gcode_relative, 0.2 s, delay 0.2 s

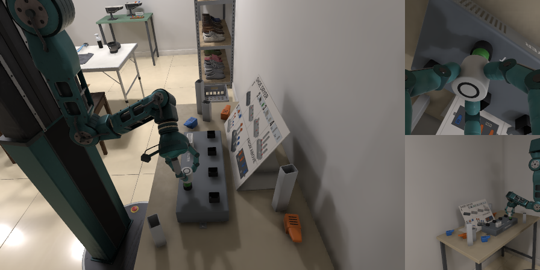R 369 -21 133, 26 -9 -96, -18 97 -13, 32, tips 0 -23 151, 20 11 151, -23 13 151. Base. Camera 553 -496 689, -19 76 -62, 98 20 -6

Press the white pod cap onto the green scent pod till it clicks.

G91 G1 X-0.6 Y-1.3 Z-5.3 A-0.1 B-0.6 C0.0 S17.0
